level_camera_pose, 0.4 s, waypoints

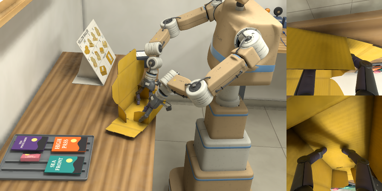R 27 1028 1733, -24 94 -22, 67 0 -74, 40, tips 0 -28 146, 0 28 147. L 27 1016 1600, -55 83 7, -14 -1 -99, 32, tips 0 32 147, 0 -17 146. Base. Camera 1048, 2 49 87, 100 -3 0
R507757683476594478567500426040t500500500i500500500 L507754650445583507486499401032t500500500i500500500 B500500500

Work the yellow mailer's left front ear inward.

R507759683476595478567499426041t500499500i500499501 L507754649445583507486499401025t500500499i500508500
